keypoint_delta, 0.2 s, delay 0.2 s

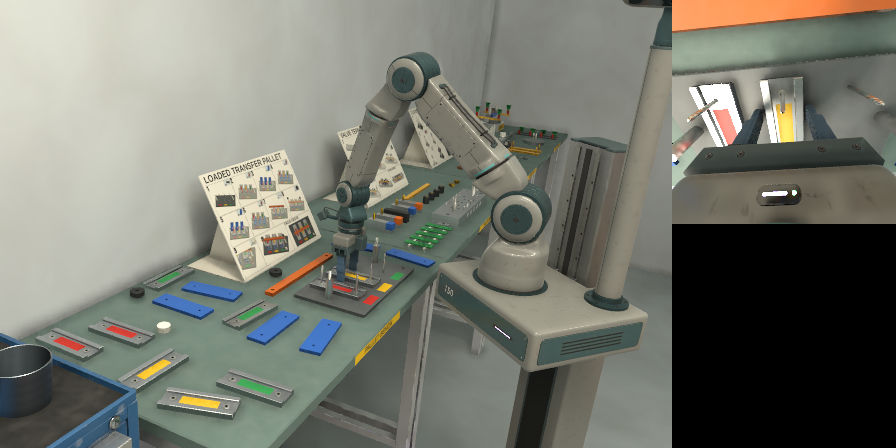R 73 665 1514, 0 100 0, 46 0 89, 62. Base. Camera 691, 2 33 94, 100 -7 0

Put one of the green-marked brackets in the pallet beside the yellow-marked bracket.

R493443493503501499498501501
